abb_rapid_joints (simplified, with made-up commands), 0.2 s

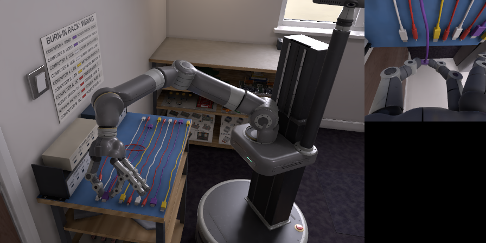R joints 37 67 85 74 -73 80 -135, 755 147 73, 18 44 -88, -84 54 10, 13, tips 0 -21 175, 30 122 160, 0 16 177, -30 126 155. Torso joints 533. Base. Camera 811 856 756, -34 -78 -52, -92 38 3
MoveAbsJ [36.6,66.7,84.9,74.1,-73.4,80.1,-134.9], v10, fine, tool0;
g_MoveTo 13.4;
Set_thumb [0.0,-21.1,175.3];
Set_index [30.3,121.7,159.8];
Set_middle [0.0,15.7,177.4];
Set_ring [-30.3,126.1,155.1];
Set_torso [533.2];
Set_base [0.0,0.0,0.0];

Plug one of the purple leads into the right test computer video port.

MoveAbsJ [39.7,60.9,83.8,75.8,-73.8,85.2,-131.3], v300, fine, tool0;
g_MoveTo 0.4;
Set_thumb [0.0,15.0,155.4];
Set_index [30.3,122.0,159.4];
Set_middle [0.0,-35.4,142.4];
Set_ring [-30.3,126.1,155.0];
